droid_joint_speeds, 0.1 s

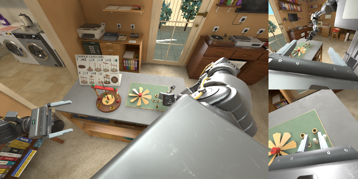R joints 35 77 -107 124 44 -82 -76, 315 -555 108, 37 -60 -71, -85 -52 -1, 32. L joints 60 43 -70 106 -34 45 -142, 427 54 369, -37 -93 -7, -88 37 -29, 110. Torso joints 925. Base. Head -39 50. Camera 110 -49 756, 50 -41 -76, -64 -77 0

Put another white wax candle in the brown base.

[-0.68, -0.20, 0.64, -0.28, 0.23, 0.11, -0.29, 0.71, 0.01, 0.00, 0.02, 0.02, 0.00, -0.01, 0.03, 0.00, -0.010, 0.000, 0.000, 0.00, 0.00, 0.00]
